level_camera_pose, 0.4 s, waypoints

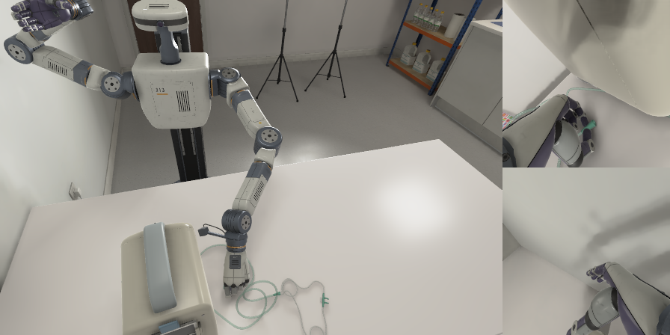R -535 215 810, 57 -15 -81, -81 0 -58, 96, tips 15 -12 123, 21 106 124, 4 106 125, -13 107 122, -28 104 102. L -35 882 374, 0 99 -14, -1 14 99, 0, tips 18 -35 106, 20 -53 108, 6 -43 65, -9 -41 58, -21 -41 53. Camera 1628, 2 69 73, 100 -3 0
R366554453557485419419500442096t500500500i500500500m500500500r500500500l500500500 L491720344500599486499514599000t500500500i500500500m500500500r500500500l500500500

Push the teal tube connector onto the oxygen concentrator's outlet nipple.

R366554452558485420419500442096 L489716348500599486500514599000t500497499i500506497m500499498r499498498l500500499
